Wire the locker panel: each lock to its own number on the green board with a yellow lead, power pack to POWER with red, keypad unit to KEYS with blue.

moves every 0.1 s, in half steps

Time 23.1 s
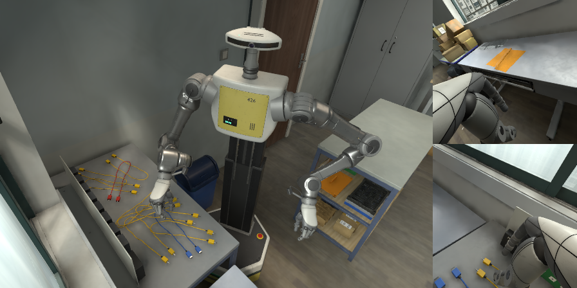C537 R459733429525596485449500414017t515527634i516574635m507547580r489544571e446723537 L604756426483598497487500599017t515473634i516426636m507453580r489457572e681678494

R480572460490508487500
R478580457489510485500
R478584457489510485500
R478582457488510487500
R478582459488510487500
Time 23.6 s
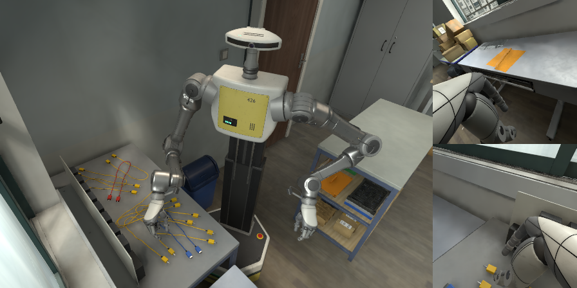C537 R454753417535591476443501418017t515527634i516574635m507547580r489544571e452726536 L604756425483598497487500599017t515473634i516426636m507453580r489457572e681678494

R482582465489508489500
R487580473490506492500
R492568488
R496550499
R499526502500502500500
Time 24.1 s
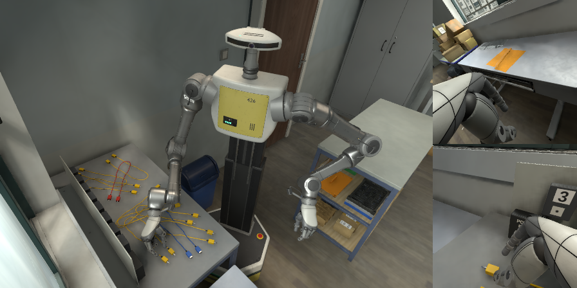C537 R452772410540587470440500420017t515527634i516574635m507547580r489544571e457727534 L604756425483598497487500599017t515473634i516426636m507453580r489457572e681678494

hold
hold
hold
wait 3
R497500501
hold
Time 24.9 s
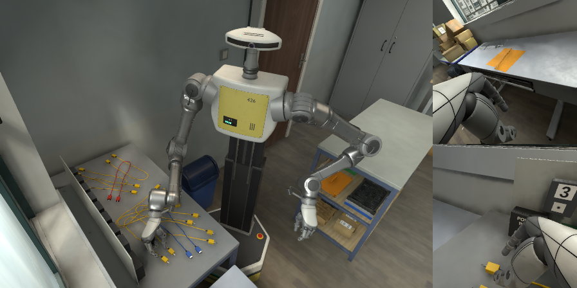C537 R452773410540587470439500421017t515527634i516574635m507547580r489544571e458727533 L604756425483598497487500599017t515473634i516426636m507453580r489457572e681678494

hold
R499498502
R502502501t500502500i500498500
R514518493t501506499i501494499m500500499e506502490
R524538484t500501500i500499500m499500500
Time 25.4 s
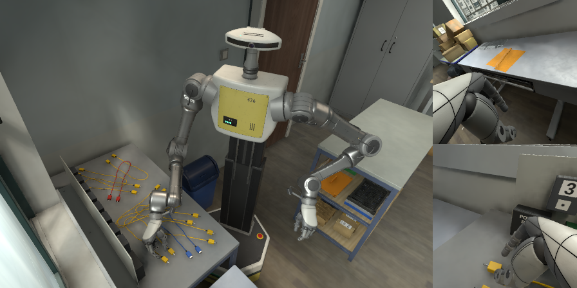C537 R453776409540587470439500421012t515530634i517570635m507547580r489544571e459728532 L604756425483598497487500599017t515473634i516426636m507453580r489457572e681678494

R521544485m500500501
R515538489m500500501
R508520497
R502506501
hold
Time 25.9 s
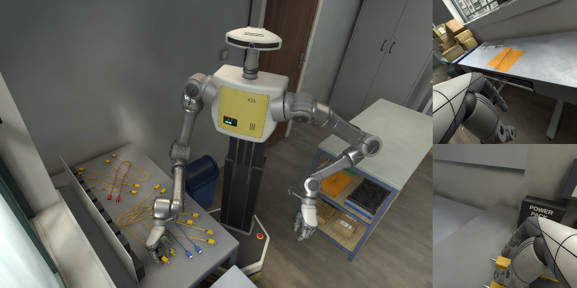C537 R456782407540587470439500421014t515530634i517572635m507547581r489544571e463728529 L604756425483598497487500599017t515473634i516426636m507453580r489457572e681678494

hold
Rt500500501i500498500
Rt501504501i500495500
Ri500495500
Rt501506500i500495500
Rt501507499i500495500
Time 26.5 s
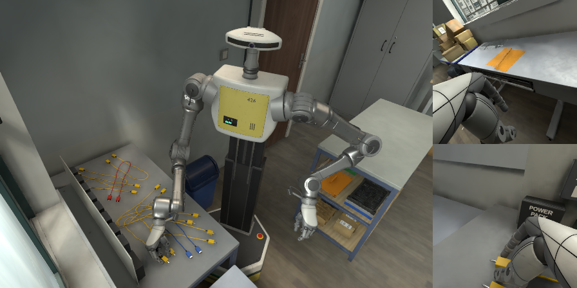C537 R456782407540587470439500421009t515532635i517567636m507547581r489544571e462728529 L604756426483598497487500599017t515473634i516426636m507453580r489457572e681678494

Rt501508499i500494500
Ri500494500
Rt501509498i501493498m500500499
Rt502521493i503481492m500500497r500500497
Rt504533486i506471485m500500496
